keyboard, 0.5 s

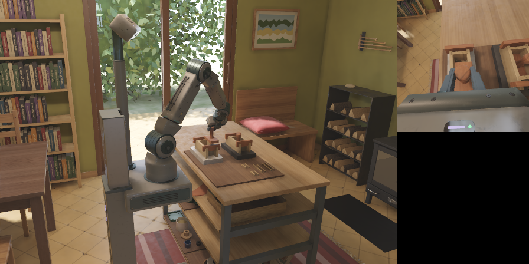R 89 652 1968, -25 73 64, 93 0 36, 30. Base. Camera 863, 0 32 95, 100 -1 0

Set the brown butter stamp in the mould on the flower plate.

> a25 f23 w37 x10
